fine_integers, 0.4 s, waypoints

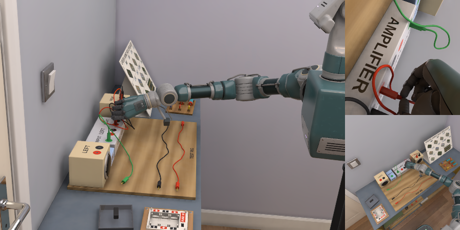R 769 -262 97, 87 -29 -39, 32 95 0, 0, tips 15 39 105, 19 54 107, 7 44 69, -10 41 61, -21 40 55. Base. Camera 378 1306 776, 10 -92 -38, -99 -13 6
76882,-26199,9699,3177,19507,-2116,0,1475,3887,10504,1902,5364,10670,661,4421,6899,-956,4066,6150,-2126,4021,5542,0,0,0

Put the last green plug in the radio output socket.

75933,-25841,10605,3202,19513,-2184,1450,1786,2675,10616,1728,6697,10728,611,4500,7215,-962,3922,6414,-2165,4021,5856,17,-6,-2
